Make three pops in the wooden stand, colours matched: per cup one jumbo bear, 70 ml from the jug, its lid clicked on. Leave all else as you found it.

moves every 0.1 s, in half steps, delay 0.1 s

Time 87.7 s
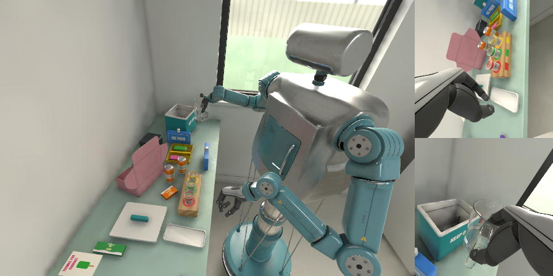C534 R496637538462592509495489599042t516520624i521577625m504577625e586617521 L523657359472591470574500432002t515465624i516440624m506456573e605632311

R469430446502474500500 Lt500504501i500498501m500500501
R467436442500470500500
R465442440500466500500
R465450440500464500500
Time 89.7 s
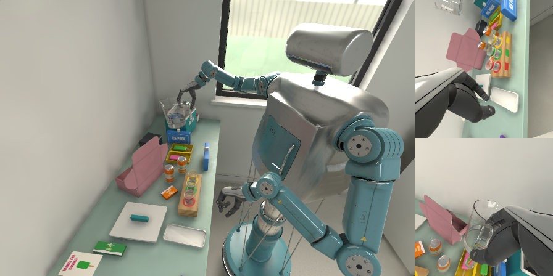C534 R476608480496593463403505524042t515520624i520577625m504577625e555594533 L523657359472591470574500432006t515468624i516438625m506456574e605632311

R527508420498470490500
R529512426498476490500
R529514430498482492500t500527492e476424506
R527514444498488494500e480430502
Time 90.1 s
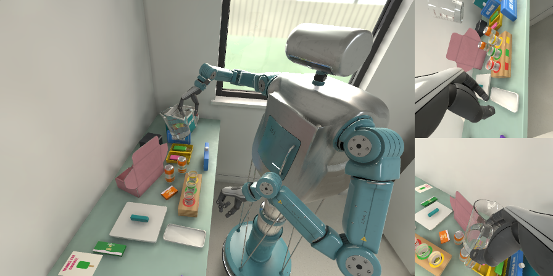C534 R482610464511592463401514503042t515520624i520577625m504577625e549583534 L523657359472591470574500432006t515468624i516438625m506456574e605632311

R523512456498492496500e480486492
R520510462498494496500e478536486
R518510464500492496500
R520510464500492496500
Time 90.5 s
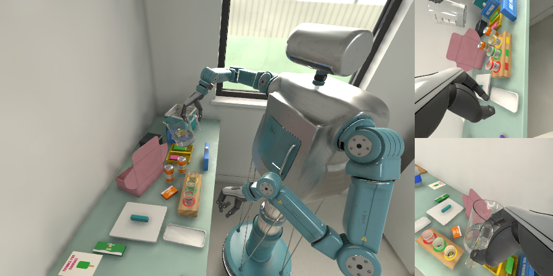C534 R487613455518591463402518497042t514520624i520577625m504577625e545578533 L523657359472591470574500432006t515468624i516438625m506456574e605632311

R527516452500492496500
R539526438500492494500
R543532427500492492500
R545534427502492492500
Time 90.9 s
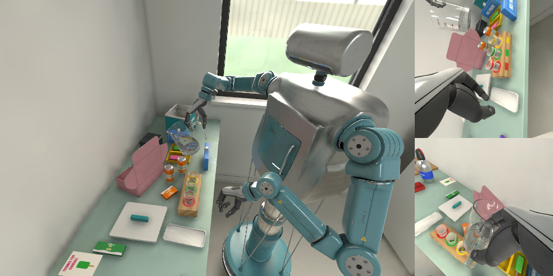C534 R494618444524590465403523491042t514520624i520577625m504577625e538590527 L523657359472591470574500432006t515468624i516438625m506456574e604632311

R545534429502494494500
R547534431500496494500 L498502500
R547536431500496492500 L480512502502498506500
R547538431500496492500 L456526503506496512500
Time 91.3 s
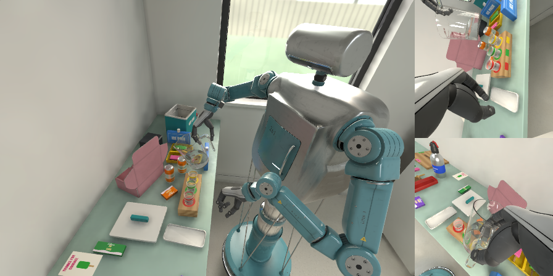C534 R504626429531589467405529488042t514520624i521577625m504577625e531603515 L522658359472591470574501432006t515468624i516438625m506456574e604633311

R547540433500498494500 L432542505510496518500
R547540435500500494500 L414552505512494522500
R549542435502500494500t503527493m500488496 L406556507512494524500
R547542435502500494500 L406556507512492526500
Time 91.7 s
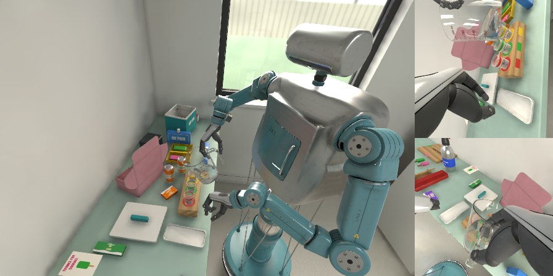C534 R514635415537587468407534487042t514520624i521577625m504578625e528614502 L507667360462589475575515436007t515468624i516438625m506456574e603635315

R541548442500500492500 L406556507512492526500
R533552450500500490500 L408554507512494526500
R518554468502500488500 L422544507510496522500
R504548484502500488500 L444534505508496516500
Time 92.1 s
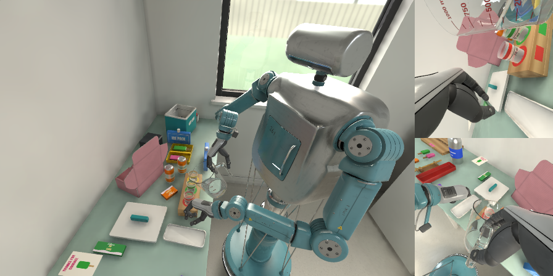C534 R522645403543585469410541487042t514520624i521577625m504577625e529622490 L487678362448583481574533442007t515468624i516438625m506456574e596638325

R498530494500500492500 L470518504
L490506502502498504500
hold
hold
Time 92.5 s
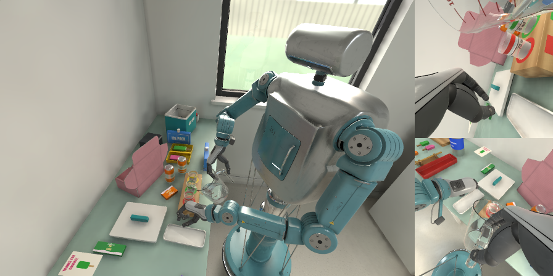C534 R522651402547582469412546487042t514520624i520577625m504577625e531625489 L481681362444581482574539444007t515468624i516438625m506456574e592639331

hold
R494502500502500496500
R490506500502500490500
R486510498502500484500
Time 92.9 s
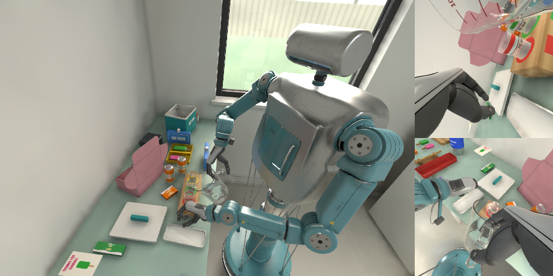C534 R522651402549582470413548488042t514520624i520577625m504577625e531624489 L481681362444581482573539444007t515468624i516438625m506456574e592639331

R484512498502500480500
R482512498504500478500
R480512500504500480500
R484510498502500484500
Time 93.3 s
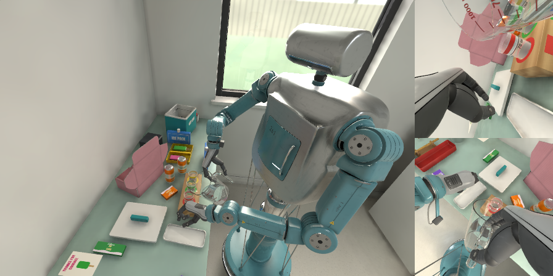C534 R519654402561574472421561489042t514520624i521577625m504577625e530624487 L481681362444581482574539444007t515468624i516438625m506456574e592639331

R488506498502500488500
R486498498502500486500
R480490498504500484500
R478486498504500482500t504530492i500485497m500491498
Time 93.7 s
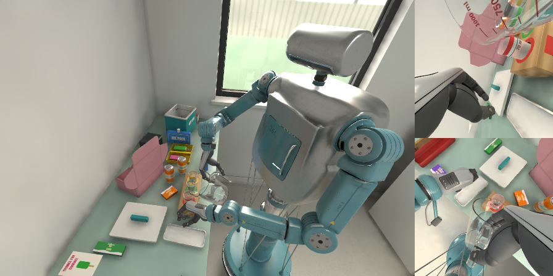C534 R517654401569567473428569489042t514518624i521575625m504576624e528623484 L482681362444581482573539444007t515468624i516438625m506456574e592639331

R478488498504500484500
R480490498502502486500 L498500500
R484492498502502488500
R486494500502500492500
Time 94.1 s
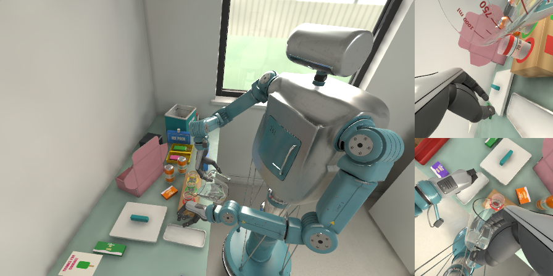C534 R513651401575560473436576491042t514518625i521575625m504576624e525622480 L482681362444581482573539444007t515468624i516438625m506456574e592639331

R490498500502500494500
hold
hold
hold
